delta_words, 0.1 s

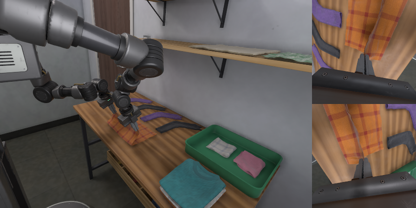R -84 493 758, 30 92 25, 69 -39 61, 2. L -246 496 950, 29 92 26, -69 39 -61, 2. Base. Camera 585, 2 41 91, 100 -5 0

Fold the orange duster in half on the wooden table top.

R right 21 down 6 away 17 tipnear 2 tipleft 3 close 2 L right 21 down 6 away 17 tipnear 3 tipleft 3 close 2 B500500500
